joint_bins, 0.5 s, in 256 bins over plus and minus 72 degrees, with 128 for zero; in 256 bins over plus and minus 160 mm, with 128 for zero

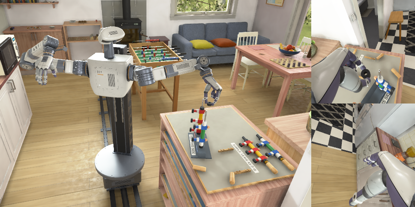R joints 116 73 -63 133 -81 104 -119, 360 -271 355, 0 0 -100, 100 0 0, 96, tips 15 -12 123, 21 106 124, 4 106 125, -13 107 122, -28 104 102. L joints 109 15 73 93 -69 -86 -36, 395 689 329, 36 -14 -92, -40 -92 -2, 12, tips 15 -27 124, 15 -64 125, 7 -44 68, -10 -41 61, -21 -40 55. Torso joints 643. Base. Camera 1519 592 932, -86 -15 -49, -19 98 2

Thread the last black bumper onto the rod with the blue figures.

128 128 128 128 128 128 128 255 128 128 128 128 128 128 128 128 128 128 128 128 128 128 128 125 124 128 128 129 131 132 0 128 128 128 128 128 128 128 128 128 128 128 128 128 128 128 128 128 128 128
